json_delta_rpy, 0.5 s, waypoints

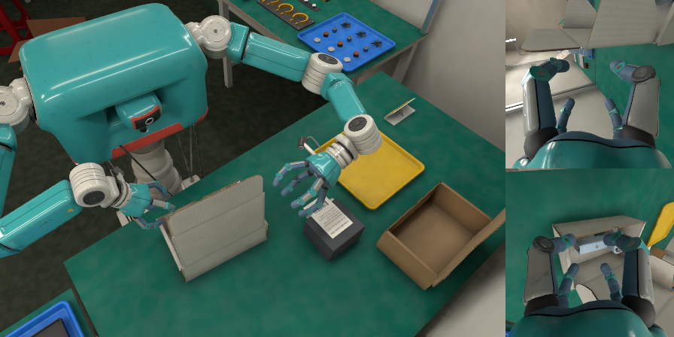R 361 -59 143, 4 52 -85, 70 60 40, 56, tips 0 -35 123, 34 0 123, 0 34 124, -34 0 124. L 554 194 250, 6 -92 -39, -70 24 -67, 77, tips 0 45 123, 45 0 123, 0 -45 123, -45 0 123. Base. Camera 869 -97 941, -50 30 -81, 52 86 0

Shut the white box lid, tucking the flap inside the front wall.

{"right": {"position": {"x": 20.9, "y": -71.0, "z": -2.4}, "rotation": {"roll": 33.6, "pitch": -16.3, "yaw": -3.3}, "grip": 0.60, "thumb": {"thumb_x": 0.0, "thumb_y": -11.3, "thumb_z": 0.0}, "index": {"index_x": 12.1, "index_y": 0.0, "index_z": 0.0}, "middle": {"middle_x": 0.0, "middle_y": 12.1, "middle_z": 0.0}, "ring": {"ring_x": -12.0, "ring_y": 0.0, "ring_z": 0.0}}, "left": {"position": {"x": 25.2, "y": -30.3, "z": 53.2}, "rotation": {"roll": 15.0, "pitch": -1.8, "yaw": 2.2}, "grip": 0.74, "thumb": {"thumb_x": 0.0, "thumb_y": 8.9, "thumb_z": 0.0}, "index": {"index_x": 9.1, "index_y": 0.0, "index_z": 0.1}, "middle": {"middle_x": 0.0, "middle_y": -9.1, "middle_z": 0.1}, "ring": {"ring_x": -9.1, "ring_y": 0.0, "ring_z": 0.1}}, "base": {"forward": 0.1, "left": 0.0, "turn_left": 0.0}}
